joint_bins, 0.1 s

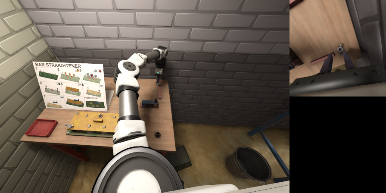R joints -8 98 111 54 71 78 -111, 880 -202 69, -1 0 -100, 93 -38 -1, 33. Torso joints 640. Base. Camera 247 -10 628, 64 -9 -76, -13 -99 0

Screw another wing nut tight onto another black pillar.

130 126 128 125 128 128 129 76 128 128 128 128
